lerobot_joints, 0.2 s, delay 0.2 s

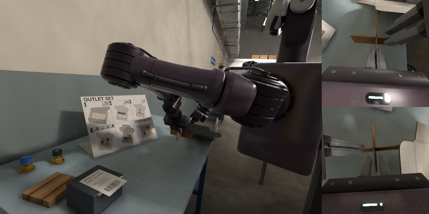R joints 119 41 -114 132 -62 -15 -21, 447 -86 136, 47 17 -87, 34 -94 0, 18. L joints 104 40 -111 118 -32 -1 -83, 464 -35 122, 23 -63 -74, -94 -34 0, 2. Torso joints 739. Base. Camera -32 621 391, 69 -70 -18, -70 -71 8
{"right_j1.pos": 119.1, "right_j2.pos": 40.6, "right_j3.pos": -113.7, "right_j4.pos": 132.0, "right_j5.pos": -61.7, "right_j6.pos": -14.5, "right_j7.pos": -21.3, "right_grip.pos": 16, "left_j1.pos": 103.8, "left_j2.pos": 40.2, "left_j3.pos": -111.2, "left_j4.pos": 117.6, "left_j5.pos": -32.4, "left_j6.pos": -1.2, "left_j7.pos": -83.3, "left_grip.pos": 2, "t1.pos": 739.0, "forward.pos": 0.0, "left.pos": 0.0, "turn_left.pos": 0.0}

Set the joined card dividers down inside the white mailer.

{"right_j1.pos": 125.8, "right_j2.pos": 42.8, "right_j3.pos": -109.2, "right_j4.pos": 130.7, "right_j5.pos": -66.4, "right_j6.pos": -3.3, "right_j7.pos": -25.0, "right_grip.pos": 27, "left_j1.pos": 103.8, "left_j2.pos": 40.0, "left_j3.pos": -111.2, "left_j4.pos": 117.4, "left_j5.pos": -32.4, "left_j6.pos": -1.1, "left_j7.pos": -83.3, "left_grip.pos": 0, "t1.pos": 738.9, "forward.pos": 0.0, "left.pos": 0.0, "turn_left.pos": 0.0}
